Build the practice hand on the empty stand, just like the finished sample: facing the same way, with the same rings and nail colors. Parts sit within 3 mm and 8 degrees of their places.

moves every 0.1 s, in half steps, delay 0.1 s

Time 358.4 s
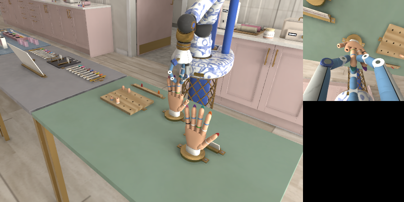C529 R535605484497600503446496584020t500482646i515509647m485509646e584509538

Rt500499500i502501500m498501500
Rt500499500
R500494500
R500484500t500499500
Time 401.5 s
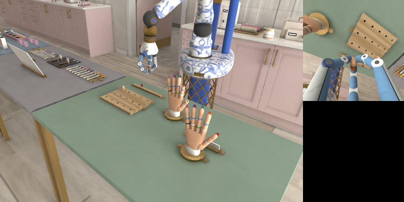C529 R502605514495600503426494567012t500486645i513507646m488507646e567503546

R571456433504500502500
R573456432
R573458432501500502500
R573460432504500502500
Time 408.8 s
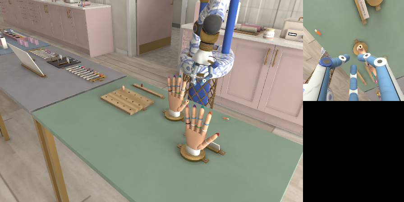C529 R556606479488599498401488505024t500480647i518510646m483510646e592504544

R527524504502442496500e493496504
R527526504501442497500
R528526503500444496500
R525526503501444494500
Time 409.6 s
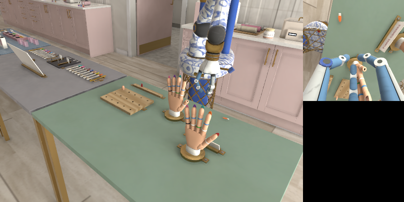C529 R569618480496600493436492423024t500480647i518510646m483510646e586504544

R525526503503442501500
R528526503503442501500
R528526503503444501500
R528526503502444499500
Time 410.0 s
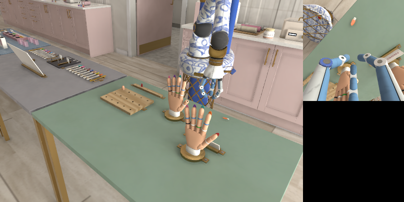C529 R575624481498600493475493403024t500480647i518510646m483510646e584506542

R525526503502442499500
R525526503503442501500
R528526503503444501500
R528526503503444501500
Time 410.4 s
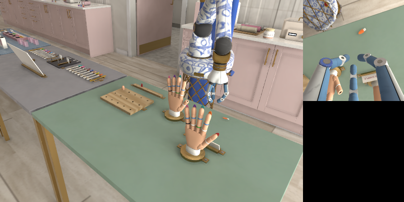C529 R581630481500600495519495402024t500480647i518510646m483510646e582508539

R525526503503444501500
R527526502502444499500
R527526502502442499500
R527528502501442502500
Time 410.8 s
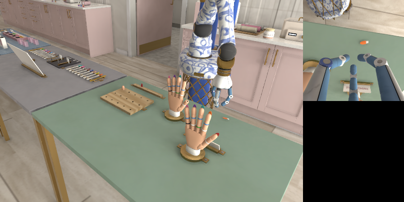C529 R587636482501600497559497419024t500480647i518510646m483510646e580512535

R528530503501444502500e508520483
R527530504503446501500
R521528503503454501500
R517524501500464500500
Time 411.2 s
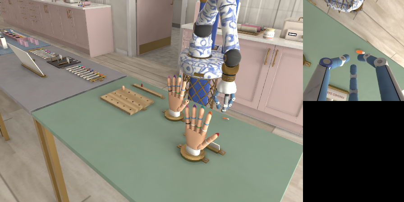C529 R592642482500600499584499446024t500480647i518510646m483510646e581517531

R513522501500476500500
R508516502500486500500
R503510501500494500500
hold
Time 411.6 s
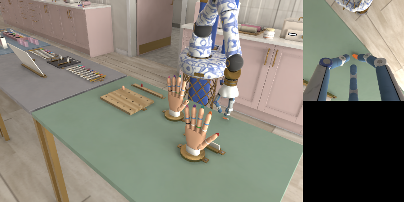C529 R595646482500600499592500461024t500480647i518510646m483510646e582519529

hold
hold
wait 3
R500504500
R500510500
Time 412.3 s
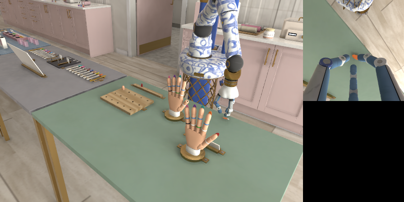C529 R594647482500600499592500460024t500480647i518510646m483510646e582519529

R502518499500502500500
R502524499
R500522500500502500500
R500514500
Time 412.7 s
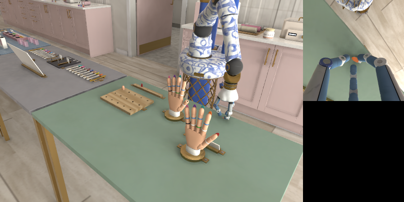C529 R595652482500600499591500459024t500480647i518510646m483510646e582523526

hold
R502502499
R500500500
hold
hold
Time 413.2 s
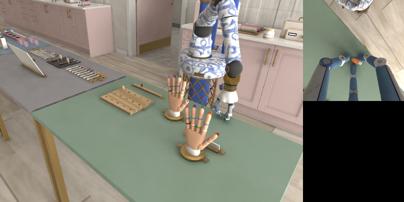C529 R595652482500600499591499459024t500480647i518510646m483510646e582523526

hold
hold
R500500500
R500502500
hold
R500502500
hold
R500502500t500499500
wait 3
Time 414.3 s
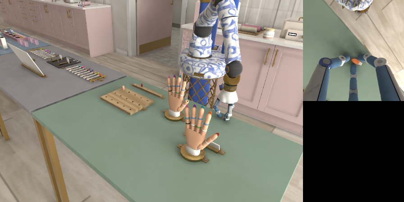C529 R595652482500600499591500459024t500480646i518510646m483510646e583524526

Rt500504500i496498500m503498500
hold
Rt500504500
Rt500504500i496498500m504498500
Rt500504500i496498500
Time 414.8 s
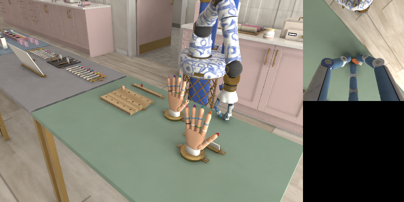C529 R595652482500600499591500459015t500485646i514508646m486508646e583524526

Rt500504500m503498500
Rt500504500i496498500m504498500
Rt500504500i496498500
Rt500504500i496498500m499501500
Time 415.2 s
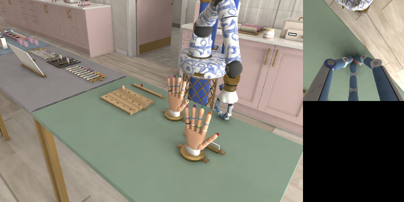C529 R595652482500600499591499459007t500490646i510506647m489506646e582523526

Rt500504500i496498500
Rt500504500i496498500
Rt500504500i495497500
Rt500501499i497498498m502500499
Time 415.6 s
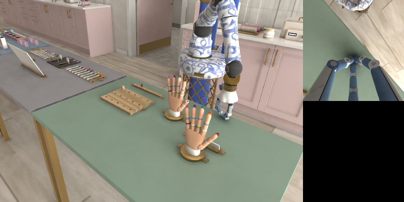C529 R595652482500600499591499459004t500493647i508505648m487507646e582523526

Rt500504498i494496496m506497498
hold
Rt500504498
Ri493496496m505498498
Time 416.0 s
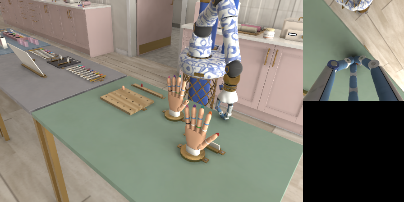C529 R595652482500600499591499459002t500494646i508504647m489505646e582523526

hold
hold
R500498500
R500494500
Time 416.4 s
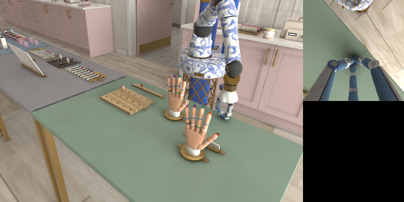C529 R595652482500600499591499459001t500494646i508504647m489505646e582523526

R500488500i494497497m504499499
R500484500m504499498
R500484500i494496496
R500490500
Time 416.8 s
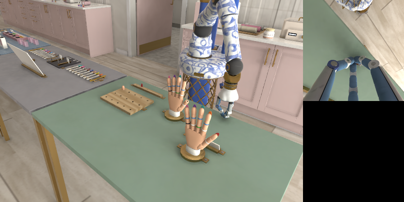C529 R595649482500600499591499459001t500494646i507505647m490504646e582521527

hold
hold
R495496503501500502500t500502499i495497498m503500499
R486492509502498506500
R475486516502496511500
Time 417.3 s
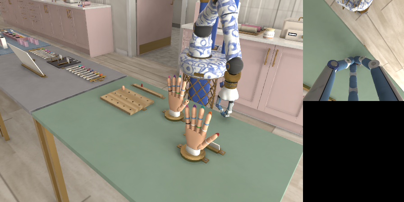C529 R593648483498600500591501460001t500494646i508505647m490505645e583520528

R466482524502494515500i495497497
R454484532506492520500
R445490537505492523500
R444494538506492525500
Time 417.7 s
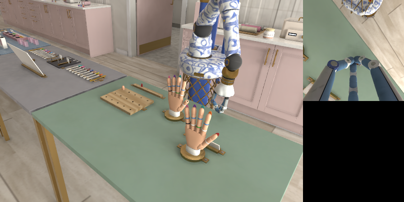C529 R583645489485599502592515465001t500494646i507505647m490505646e587516532

R443496541506490525500
R443496541506490525500
R443494541506492525500
R443496541506492525500
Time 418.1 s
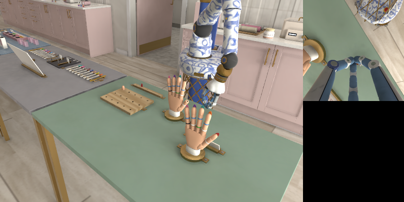C529 R572644497470595504591530471001t500494646i507505647m490505646e593515534

R443496541506492525500
R443496541506492525500
R442496539506490525500
R443496536506490525500
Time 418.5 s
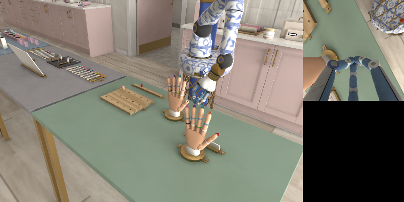C529 R557643507451587505585549479001t500494646i507505647m490505646e600516535

R442498535506492525500
R439498531504492526500
R437498528504492526500
R438498525506490525500
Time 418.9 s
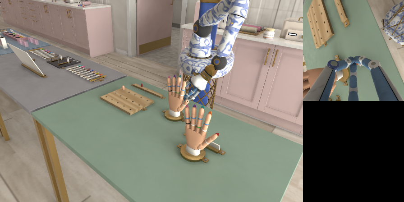C529 R544643514436577505576564486001t500494646i507505647m490505646e610522534

R436500522506490525500
R435500517504492526500
R435500513504492526500
R434502511505490523500
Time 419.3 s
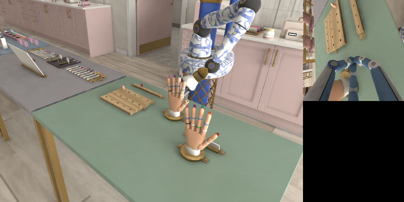C529 R531643518425566504565575493001t500494646i507505647m490505646e621537531

R433502510505490523500
R435502506505490523500
R437502502505492523500
R439502501504492521500
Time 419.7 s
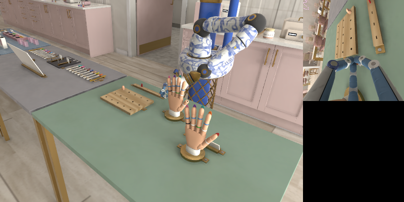C529 R514643519414550501550586501001t500494646i507505647m490505646e630560529

R439504501504492521500
R443504500503492519500
R449504502504492517500
R463502502503494512500
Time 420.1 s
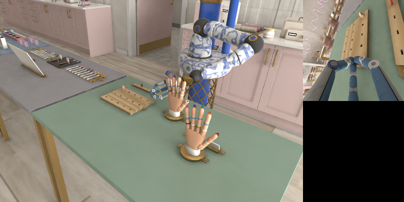C529 R503644520408539498539592505001t500494646i507505647m490505646e632585532

R478502502501496509500
R489500502
hold
hold
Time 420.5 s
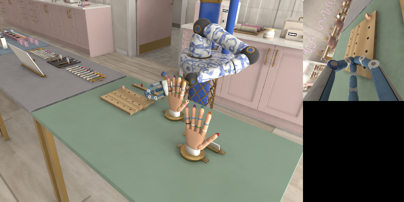C529 R499644520406534496534594507001t500494646i507505647m490505646e632592534

hold
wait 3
R494508499
R491516496
R495518496
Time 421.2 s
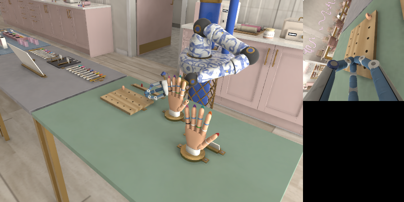C529 R498646520406534496534594507001t500494646i507505647m490505646e630594533

R503512498
R504506500
hold
hold
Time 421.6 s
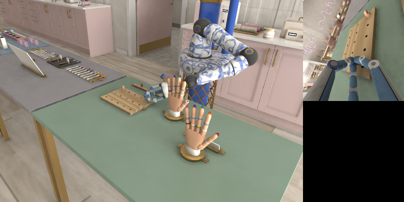C529 R498647519406534496534594507001t500494646i507505647m490505646e630594533

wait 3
R501502502
R503502501
R502502499
R502502499
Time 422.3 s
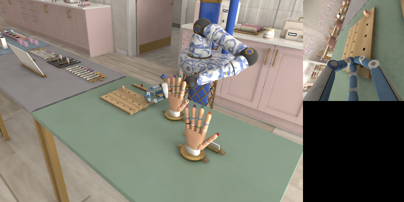C529 R498648519406534496534594507001t500494646i507505647m490505646e630594533

R501502502
R501504502
R503504501
R502504499
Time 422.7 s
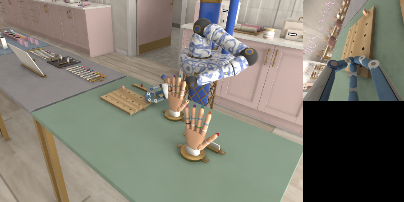C529 R499649519406534496534594507001t500494646i507505647m490505646e630594533

R502504499
R503504501
hold
hold
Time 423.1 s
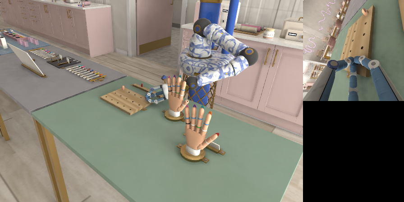C529 R499649519406534496534594507001t500494646i507505647m490505646e630594533

R500502500
hold
hold
Rm503500499
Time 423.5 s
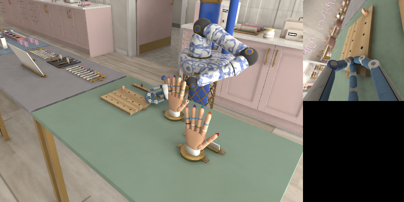C529 R499650519406534496534594507001t500494646i508504647m490504646e630594533

hold
Rt500502499i496498498
Rt500501499i497499498
Rt500497500i500501499m501501500
Rt500493500i504503500m499502501
Rt500492500i505503500m498503501
Rt500495500i505503500
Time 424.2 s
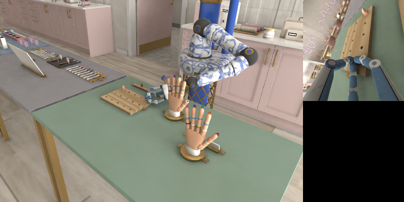C529 R499650519406534496534594507010t500487646i511506646m489506646e630594533

Ri502501500
R504496500
R513494501
R520488502
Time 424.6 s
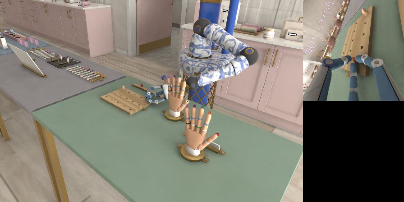C529 R501649519406534496534594507012t500486646i512507646m488507646e631592533

R522476500
R517460501
R507446500
R500440500499502498500
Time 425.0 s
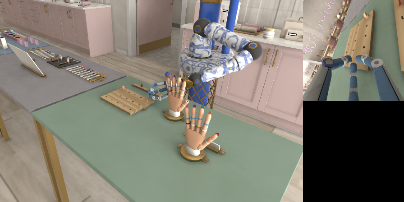C529 R504639519406535496534594507012t500486646i512507646m488507647e635584534

R497448499498506494500
R494462502498512485500
R489474502495518477500
R487484501493524471500t500499500i501500500m499501500
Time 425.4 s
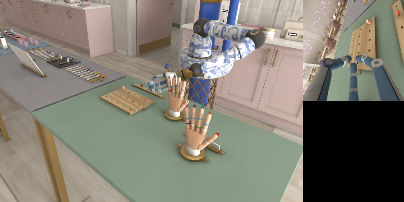C529 R503632520412547504547588500012t500486646i512507646m488507647e627561527

R486492500492528465500
R486496500493528462500
R486498500491528460500
R486500497490528461500
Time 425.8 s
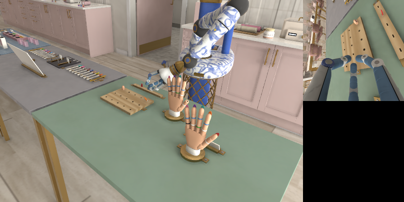C529 R500631520430569517567572483014t500485646i513507646m487508647e591524526

R486504497490530461500
R485506498490530459500
R485508498490528459500
R485510498489528460500
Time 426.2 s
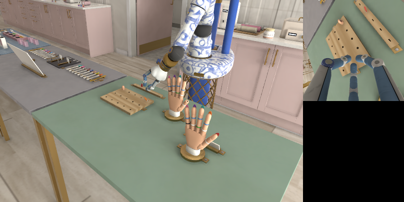C529 R497631519453585524578552465014t500485646i513507646m487508647e561513536

R486512500489530460500
R486514500489530460500
R486514500490528459500
R486514500490528459500e421530529
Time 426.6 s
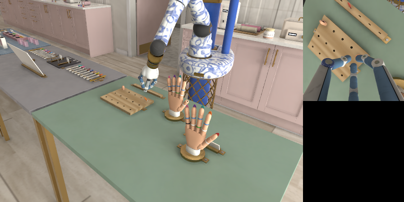C529 R494634520489597524579523443014t500485646i513507646m487508647e541515545

R486516500489530460500
R487518499490530461500
R486518500490528461500
R487518501490528461500
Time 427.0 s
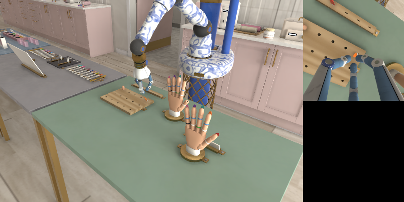C529 R492636519522596516568497426014t500485646i513507646m487508647e525524551

R487518501490528461500
R489518502492526465500
R492518503493522471500
R498516501494516480500
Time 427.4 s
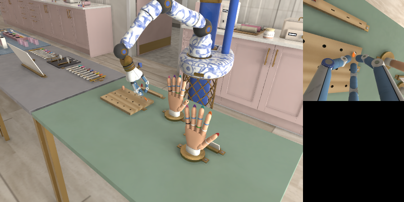C529 R490640519546589504550478416014t500485646i513507646m487508647e513536556

R501514502497510488500
R503510501498504494500
hold
hold
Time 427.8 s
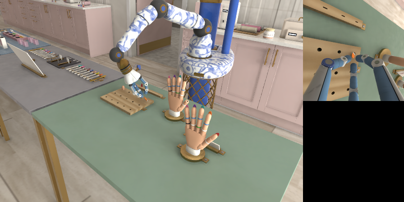C529 R491641520550587502547475415014t500485646i513507646m487508647e511540558

R500500500
hold
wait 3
R501504502497504499500
R503508501495506496500
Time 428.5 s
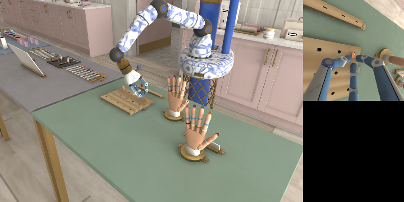C529 R491642520550586500545474415014t500485646i513507646m487508647e510540558

R507514503494506494500
R508520502494508494500
R510522501
R510518501
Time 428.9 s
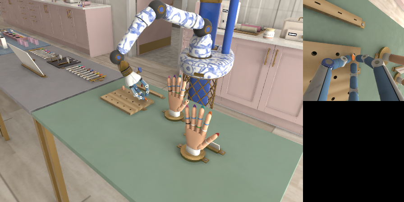C529 R493646520553585495541469414014t500485646i513507646m487508647e508542560

R507510500
hold
hold
Rt500502500i498499500m502498500
Rt500504500i496498500m504497500
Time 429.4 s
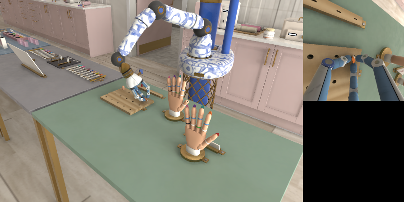C529 R493647520553585495541470414013t500485646i513507646m487508647e508542560

hold
Rt500504500i496498500m505497500
Rt500504500i496498500m505497500
Rt500504500i496498500m505497500
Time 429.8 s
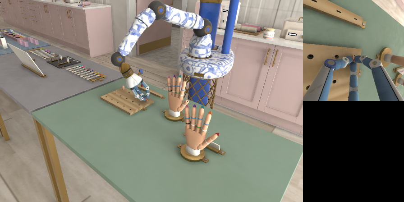C529 R493647520553585495541470414003t500490646i509505647m492504647e508542560

Ri499500500m501500500
Rt500504498i493496496m507496496
Rt500508495i487493492m513493491
Rt500512493i483490488m517490488
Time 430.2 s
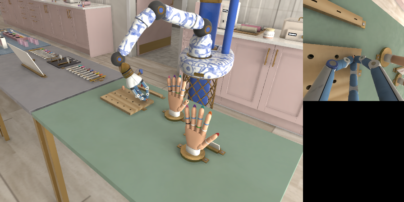C529 R493647520553585495541470414000t500492646i508504647m494504647e508542560

hold
hold
R496492500
R489482502
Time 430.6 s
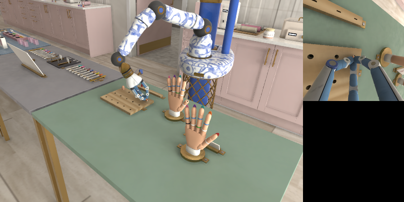C529 R493647520553585495541470414000t500492646i507504646m494503646e508542560

R481466503
R472450501500502500500
R469430496501510502500
R473414491504518502500
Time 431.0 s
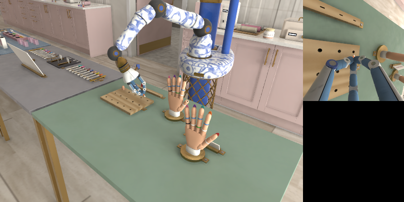C529 R487633519552585493537471412000t500492646i507504646m494503646e509538562

R488406484508530505500
R506408475512542507500
R524416471513548509500
R536428467513552509500
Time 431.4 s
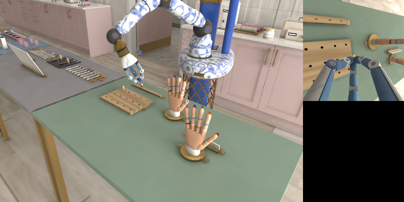C529 R488616515544589486513478403000t500492646i507504646m494503646e518522564

R543440468513552509500
R548448467513552509500
R551452465513552509500
R556456465515552509500
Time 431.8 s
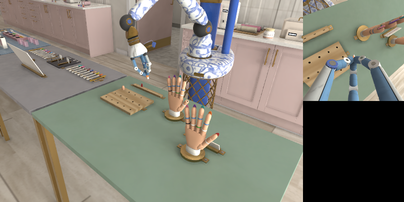C529 R498604507530593479475486404000t500492646i507504646m494503646e534507564

R557460466515552509500
R558462465513552509500
R558464465513552509500i485491490m516492489
R559464462514552510500
